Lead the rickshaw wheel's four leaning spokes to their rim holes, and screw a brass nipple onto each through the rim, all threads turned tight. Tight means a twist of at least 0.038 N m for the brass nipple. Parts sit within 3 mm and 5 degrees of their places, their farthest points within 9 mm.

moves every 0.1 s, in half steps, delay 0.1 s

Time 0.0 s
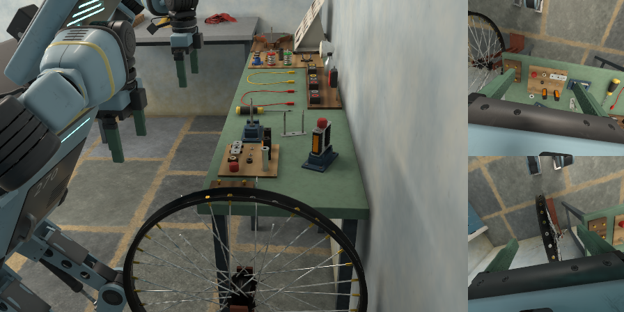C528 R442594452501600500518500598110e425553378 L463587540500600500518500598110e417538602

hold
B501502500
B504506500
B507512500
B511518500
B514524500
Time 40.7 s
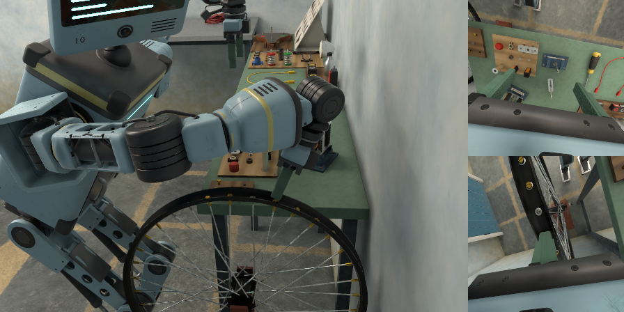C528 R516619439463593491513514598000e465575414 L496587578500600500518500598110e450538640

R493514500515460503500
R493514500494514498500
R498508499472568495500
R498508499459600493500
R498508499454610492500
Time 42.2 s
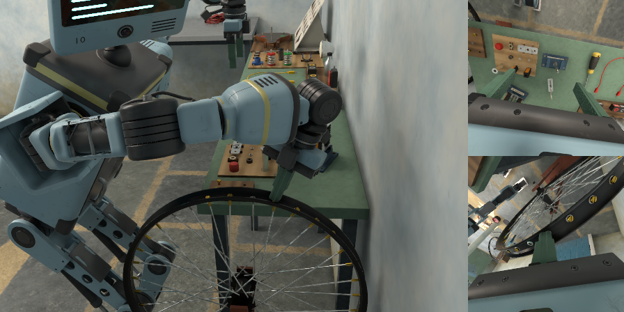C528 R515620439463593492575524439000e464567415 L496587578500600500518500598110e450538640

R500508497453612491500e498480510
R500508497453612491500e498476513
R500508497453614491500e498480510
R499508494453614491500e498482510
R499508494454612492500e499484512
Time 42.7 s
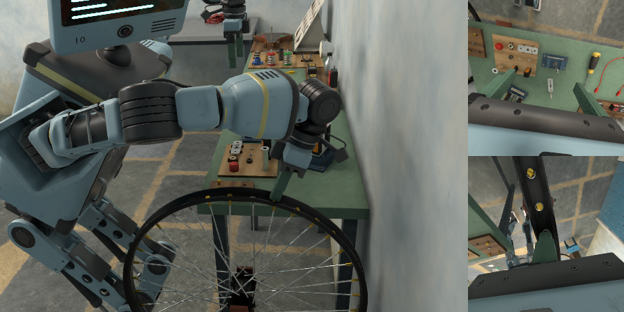C528 R515620440463593491483484403000e463561418 L496587578501600500518500598110e450538640

R498508496454612492500e498482513
R498508499453612491500
R500508500453612491500
R501508498454612492500
R501508498455614491500
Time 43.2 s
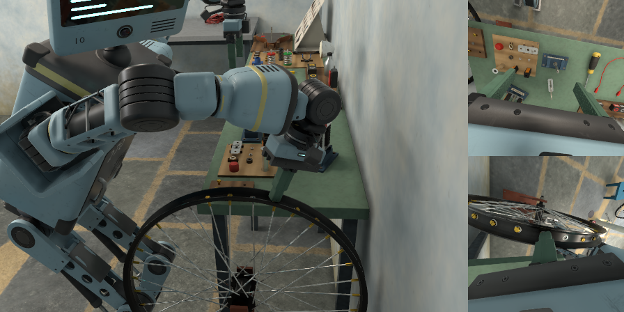C528 R515620439463593491410462477000e462556422 L496587578501600500518500598110e450538640

R501508496454612489500e498474523
R501508496453612491500
R500508497463588493500
R501508498482544497500
hold
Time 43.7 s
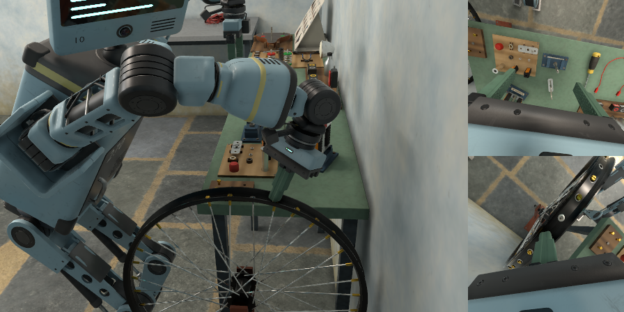C528 R515620439463593491434481572000e462550427 L496587578501600500518500598110e450538640

hold
R504500501
R507494500502494501500e502510494
R507492500518456503500e502530470
R503496500533418506500e502536462
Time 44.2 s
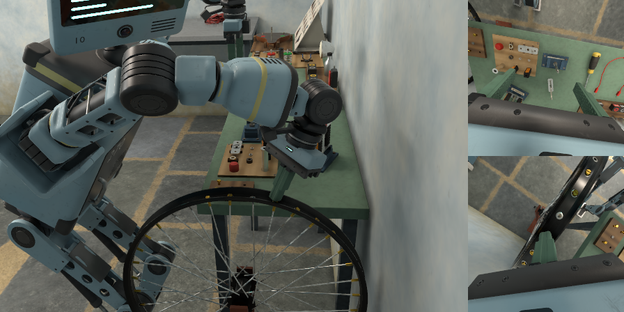C528 R516620439463592491436481575000e463551427 L496587578500600500518500598110e450538640

R500498497541398507500
R498500499545392509500
R500500500545390509500
R500500500545390509500
R500500500543394508500
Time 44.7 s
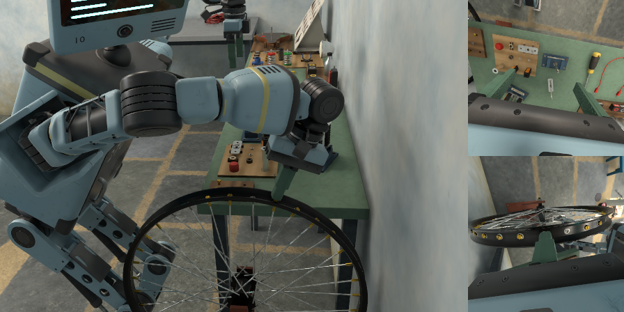C528 R516619439463593491408462487000e463559420 L496587578500600500518500598110e450538640

R500502500540400509500e499510494
R500500500540400509500
R499500502543394508500e500510493
R500500500545392509500
R500500500545390509500
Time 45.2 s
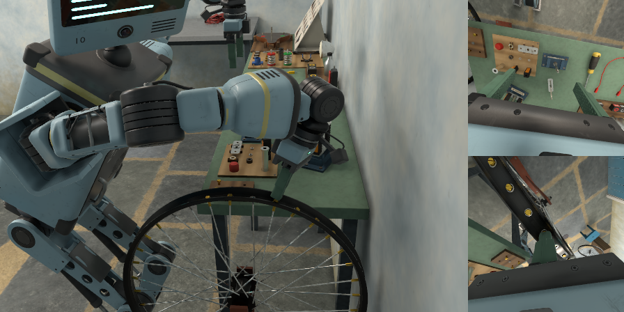C528 R516619439463593491468479408000e463563417 L496587578500600500518500598110e450538640

R501500498545390509500
R500500500545390509500e502514494
R500502500546390511500
R500500500546390511500
R498500499545388509500e503514495
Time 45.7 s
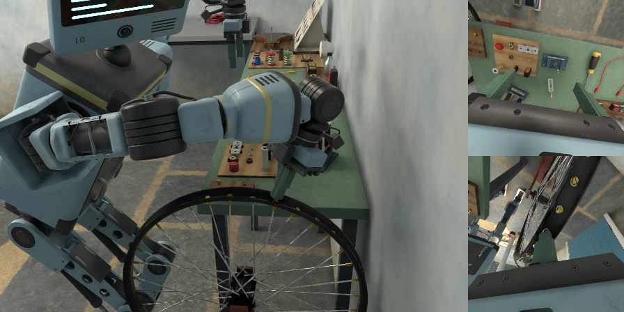C528 R516619439463593491565519426000e464568415 L496587578500600500518500598110e450538640

R500500500545388509500
R500500500545390509500
R500502500545390509500e501512496
R500500500546390511500
R500500500546390511500
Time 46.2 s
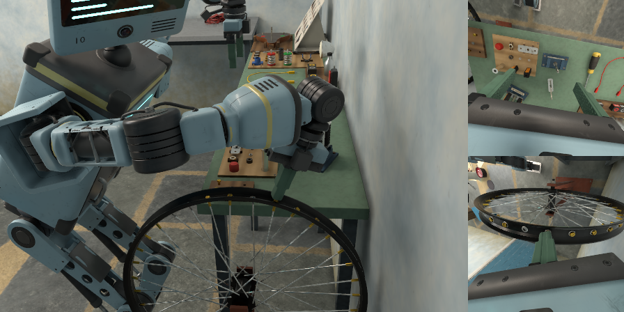C528 R516619439463593491588538528000e465572414 L496587578500600500518500598110e450538640

R500500500546390511500
R498500499545388509500e501506498
R500500500545390509500
R500500500543394508500
R498508499534418507500e500502497
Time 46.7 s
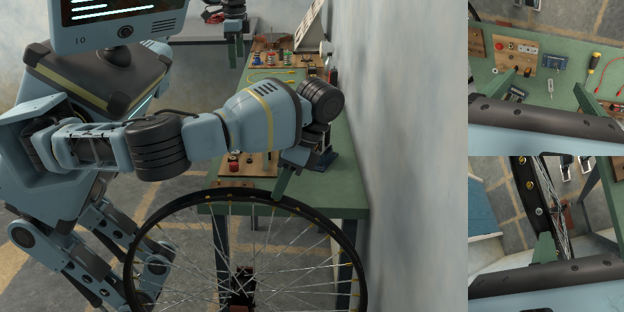C528 R516619439463592491512514598000e465575414 L496587578500600500518500598110e450538640

R494518498517460504500
R493518500494514498500
R494514498472568495500
R495512497459602493500
R495512497454612492500e496488499
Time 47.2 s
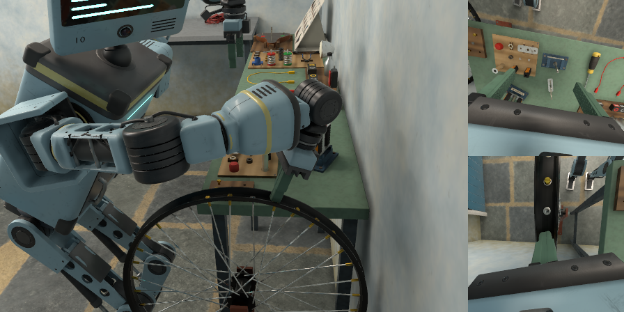C528 R515621439464593491497508600000e464575413 L496587578500600500518500598110e450538640

R495512497454612492500
R496512495454614492500
R496514495454614492500
R498514496454614492500e496486502
R498514496451614493500
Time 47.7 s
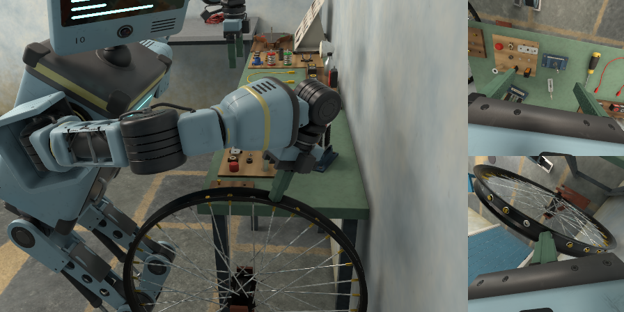C528 R515620439464593492582536544000e464572413 L496587578501600500518500598110e450538640

R499514494451614493500
R497512493453614491500
R499512492453614491500
R497514493453614491500e498482506
R499514494453614491500
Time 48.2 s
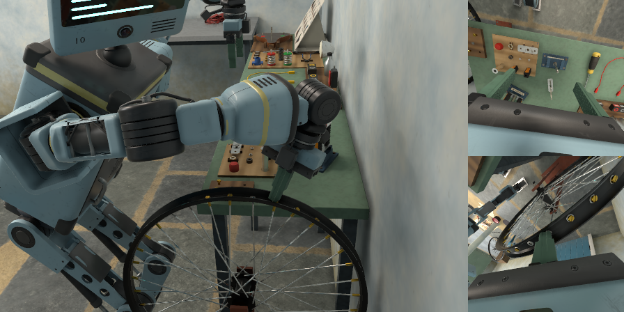C528 R515620439464593492575524439000e463567415 L496587578501600500518500598110e450538640

R501514496454614492500
R501516496453614491500
R501514496453614491500
R502514494453614491500e499482512
R501514491453614491500e498476516
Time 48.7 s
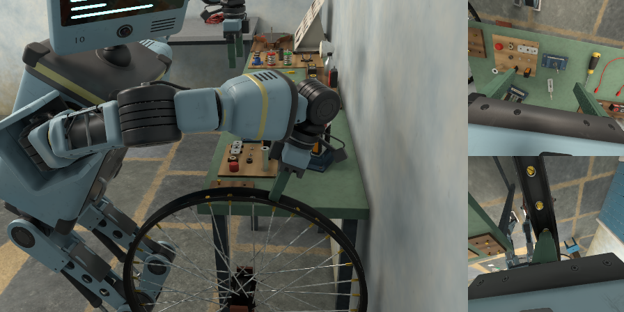C528 R515621440464593492484485402000e463562417 L496587578500600500518500598110e450538640

R499514494453614491500
R500514497453614491500
R501516498453614491500
R502516497454614492500
R502516497454614492500
